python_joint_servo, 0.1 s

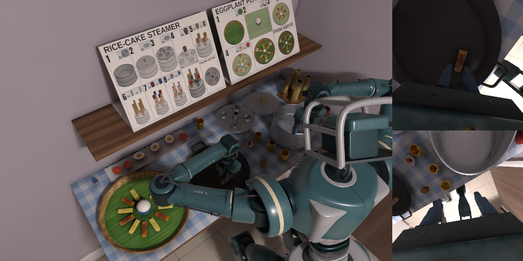R joints 117 47 -96 125 114 -92 -100, 335 -154 187, 0 0 -100, -4 -100 0, 76. L joints 83 59 -87 133 -95 90 8, 326 201 47, 0 0 -100, -92 -40 0, 26. Torso joints 264. Base. Camera -276 567 1090, 63 -24 -74, -36 -93 0
right.servo_j([2.045, 0.818, -1.667, 2.180, 1.982, -1.599, -1.748])
right.gripper.move(0.076)
left.servo_j([1.442, 1.031, -1.523, 2.327, -1.663, 1.571, 0.132])
left.gripper.move(0.026)
torso.move(0.264)
base.move(0.000, 0.000, 0.000)

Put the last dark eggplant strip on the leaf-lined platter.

right.servo_j([2.041, 0.819, -1.671, 2.184, 1.976, -1.594, -1.747])
left.servo_j([1.430, 0.998, -1.539, 2.326, -1.681, 1.551, 0.151])
torso.move(0.266)
